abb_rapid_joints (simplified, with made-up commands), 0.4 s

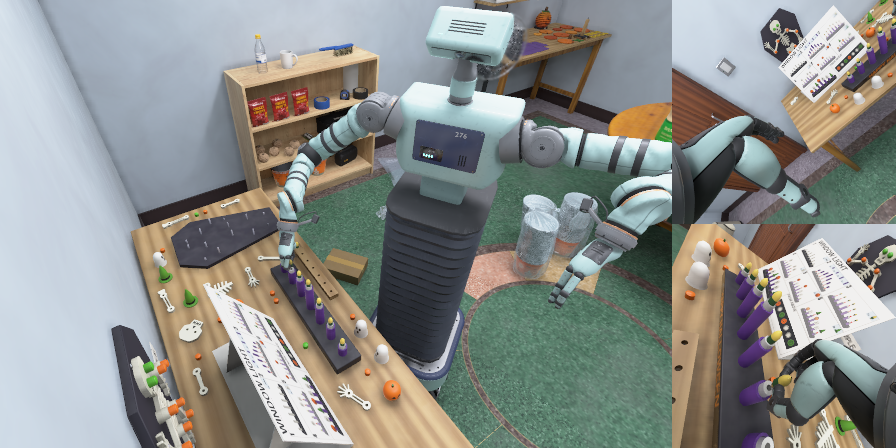R joints 4 52 -12 110 62 -68 30, 425 -339 105, 0 0 -100, 97 25 0, 4, tips 15 26 90, 16 47 92, 5 37 54. L joints 24 98 -11 118 115 -68 28, 419 350 371, 0 0 -100, -91 42 0, 81, tips 13 10 103, 18 -89 104, 3 -90 105. Torso joints 330. Base. Camera 1057 179 957, -67 -37 -65, -47 88 -2
T_ROB_R: MoveAbsJ [3.8,51.5,-11.7,110.1,62.3,-67.9,29.6], v10, fine, tool0;
T_ROB_R: g_MoveTo 3.7;
T_ROB_R: Set_thumb [14.5,26.0,90.5];
T_ROB_R: Set_index [15.8,47.3,91.7];
T_ROB_R: Set_middle [5.2,37.2,54.5];
T_ROB_L: MoveAbsJ [24.2,98.0,-10.9,117.8,115.1,-68.1,28.5], v10, fine, tool0;
T_ROB_L: g_MoveTo 80.6;
T_ROB_L: Set_thumb [12.7,10.3,103.3];
T_ROB_L: Set_index [17.8,-89.0,104.3];
T_ROB_L: Set_middle [3.4,-89.5,105.2];
Set_torso [330.0];
Set_base [0.0,0.0,0.0];

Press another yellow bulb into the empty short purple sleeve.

T_ROB_R: MoveAbsJ [3.0,50.1,-12.3,108.9,59.4,-65.5,28.0], v40, fine, tool0;
T_ROB_R: g_MoveTo 0.4;
T_ROB_R: Set_thumb [15.6,30.0,88.8];
T_ROB_R: Set_index [16.3,44.2,89.7];
T_ROB_R: Set_middle [5.2,36.7,54.8];
Set_base [0.0,-0.1,0.0];
